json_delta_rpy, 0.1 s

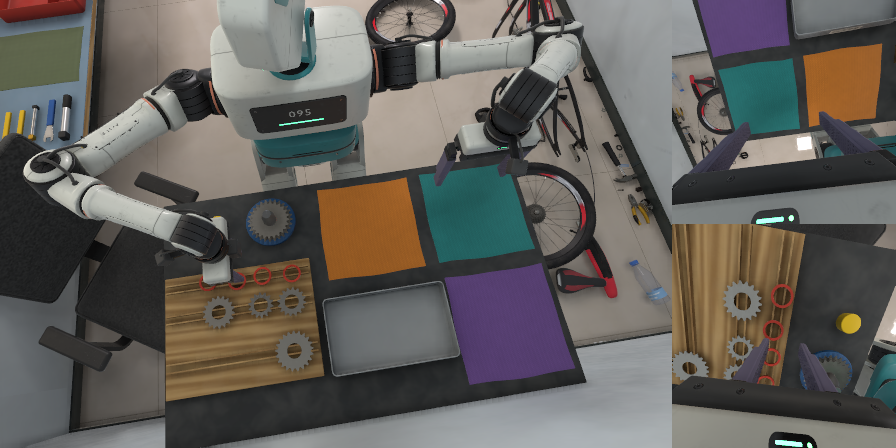R 413 -205 73, -1 0 -100, -100 -1 1, 55. L 329 339 218, 0 0 -100, 0 -100 0, 128. Base. Camera 635 23 939, -32 2 -95, 15 99 -3

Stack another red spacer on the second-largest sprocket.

{"right": {"position": {"x": 6.8, "y": -4.0, "z": -8.2}}}
